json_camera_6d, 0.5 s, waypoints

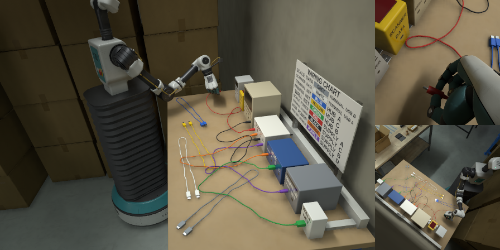R 199 -210 1671, 38 56 73, 10 76 -64, 1, tips 19 34 106, 19 57 108, 6 45 63, -10 43 56, -22 42 51. Base. Camera 1658, -10 -84 -53
{"arm": {"position": [0.199, -0.210, 1.671], "rotation": [0.918, -0.317, -0.238, 0.099, 0.763, -0.638], "gripper": 0.001, "thumb": [0.019, 0.034, 0.106], "index": [0.019, 0.057, 0.108], "middle": [0.006, 0.045, 0.063], "ring": [-0.010, 0.043, 0.056], "little": [-0.022, 0.042, 0.051]}, "base": [0.000, 0.000, 0.000]}

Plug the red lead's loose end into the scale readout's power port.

{"arm": {"position": [0.240, -0.194, 1.686], "rotation": [0.918, -0.318, -0.238, 0.099, 0.763, -0.639], "gripper": 0.000, "thumb": [0.019, 0.041, 0.103], "index": [0.020, 0.049, 0.103], "middle": [0.006, 0.045, 0.063], "ring": [-0.011, 0.043, 0.056], "little": [-0.021, 0.041, 0.051]}, "base": [0.000, 0.000, 0.000]}
